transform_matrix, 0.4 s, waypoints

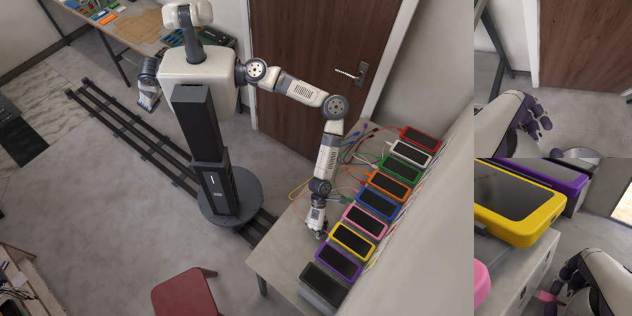R -412 -539 810, -17 -35 -92, -90 44 0, 3, tips 18 32 106, 19 55 108, 7 45 64, -10 42 58, -22 41 53. L 365 63 946, -51 -44 -74, -86 21 46, 14, tips 17 -26 106, 17 -67 108, 7 -43 74, -10 -40 66, -21 -39 60. Base. Camera -869 -352 2104, 53 15 -84, 12 -99 -10
right matrix: -0.409 -0.897 -0.169 -0.412 -0.825 0.443 -0.351 -0.539 0.389 -0.004 -0.921 0.810; gripper: 0.003; thumb: 0.018 0.032 0.106; index: 0.019 0.055 0.108; middle: 0.007 0.045 0.064; ring: -0.010 0.042 0.058; little: -0.022 0.041 0.053
left matrix: 0.051 -0.861 -0.506 0.365 -0.874 0.207 -0.440 0.063 0.484 0.465 -0.742 0.946; gripper: 0.014; thumb: 0.017 -0.026 0.106; index: 0.017 -0.067 0.108; middle: 0.007 -0.043 0.074; ring: -0.010 -0.040 0.066; little: -0.021 -0.039 0.060
base: 0.000 0.000 0.000

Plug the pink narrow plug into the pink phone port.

right matrix: -0.415 -0.893 -0.174 -0.381 -0.822 0.450 -0.350 -0.522 0.391 -0.002 -0.921 0.885; gripper: 0.000; thumb: 0.017 0.034 0.105; index: 0.019 0.051 0.105; ring: -0.010 0.043 0.057; little: -0.022 0.041 0.052
left matrix: 0.051 -0.861 -0.507 0.365 -0.874 0.207 -0.440 0.063 0.484 0.465 -0.742 0.946; gripper: 0.015; thumb: 0.017 -0.026 0.107; middle: 0.007 -0.043 0.075; little: -0.021 -0.039 0.059
